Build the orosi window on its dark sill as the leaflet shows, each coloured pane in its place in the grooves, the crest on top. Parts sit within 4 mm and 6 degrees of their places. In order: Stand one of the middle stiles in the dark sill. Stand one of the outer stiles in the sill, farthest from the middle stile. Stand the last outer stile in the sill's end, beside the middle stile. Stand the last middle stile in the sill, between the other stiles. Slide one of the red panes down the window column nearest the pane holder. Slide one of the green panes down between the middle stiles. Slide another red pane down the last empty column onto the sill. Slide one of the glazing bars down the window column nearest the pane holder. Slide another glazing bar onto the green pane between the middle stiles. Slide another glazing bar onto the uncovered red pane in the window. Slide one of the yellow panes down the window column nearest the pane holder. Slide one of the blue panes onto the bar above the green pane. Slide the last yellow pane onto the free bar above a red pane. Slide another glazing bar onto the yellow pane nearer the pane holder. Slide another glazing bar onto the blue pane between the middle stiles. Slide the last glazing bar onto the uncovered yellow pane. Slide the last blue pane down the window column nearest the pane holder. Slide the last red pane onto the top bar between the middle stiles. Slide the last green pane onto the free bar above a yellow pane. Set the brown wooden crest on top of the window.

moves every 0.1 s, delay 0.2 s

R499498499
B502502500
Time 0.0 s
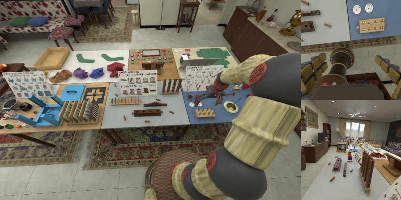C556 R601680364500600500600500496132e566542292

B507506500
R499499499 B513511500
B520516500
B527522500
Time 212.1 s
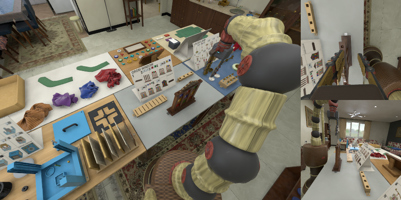C554 R598626400500600500552500415040e564544311

hold
hold
hold
hold
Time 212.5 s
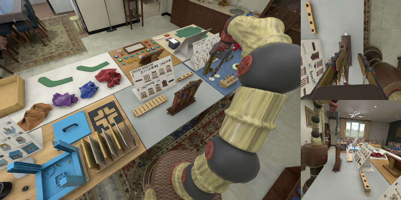C554 R598626400500600500552500415040e564544311

done
